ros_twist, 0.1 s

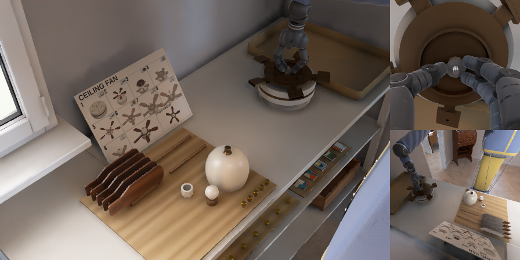R 801 -695 943, 4 2 -100, 96 27 4, 22, tips 0 -24 176, 15 21 177, -15 21 177. Base. Camera -21 677 1996, 53 -53 -66, -72 -69 -3

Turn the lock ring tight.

twist: {linear: {x: -0.001, y: 0.004, z: -0.003}, angular: {x: 0.00, y: 0.01, z: -1.80}}
gripper: {position: 0.007}
thumb: {thumb_x: 0.000, thumb_y: 0.000, thumb_z: 0.000}
index: {index_x: 0.000, index_y: 0.000, index_z: 0.000}
middle: {middle_x: 0.000, middle_y: 0.000, middle_z: 0.000}
cmd_vel: {linear: {x: 0.000, y: 0.000}, angular: {z: 0.00}}
